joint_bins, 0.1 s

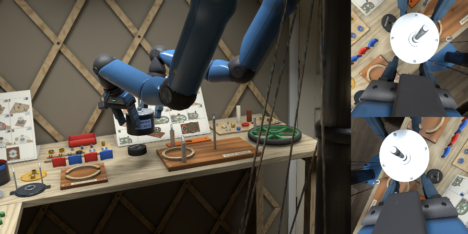R joints -10 23 83 22 -102 -74, 564 -51 182, -1 37 -93, 100 -1 -1, 60. L joints -8 22 85 22 -102 -75, 564 64 184, 0 -37 -93, -100 -2 1, 58. Torso joints 833. Base. Camera -319 982 531, 58 -77 -26, -81 -58 -7

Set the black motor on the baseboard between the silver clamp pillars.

128 128 128 128 128 128 153 128 128 128 128 128 128 152 128 126 127 127
